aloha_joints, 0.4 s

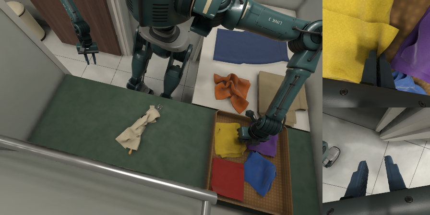R joints 25 87 -89 124 14 -35 34, 239 -355 737, 31 7 -95, 69 -70 17, 29. L joints 72 99 -108 92 84 -51 -162, 275 617 817, 6 12 -99, -36 93 9, 3. Torso joints 418. Base. Camera 575 290 1530, -33 -13 -93, -48 88 5
[1.265, 1.721, -1.880, 1.602, 1.461, -0.887, -2.829, 0.02, 0.433, 1.510, -1.553, 2.173, 0.242, -0.609, 0.587, 0.26, 0.418, 0.000, 0.000, 0.000]

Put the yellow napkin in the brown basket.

[1.259, 1.716, -1.887, 1.585, 1.470, -0.872, -2.841, 0.05, 0.433, 1.510, -1.554, 2.173, 0.241, -0.609, 0.587, 0.26, 0.418, 0.000, 0.000, 0.000]
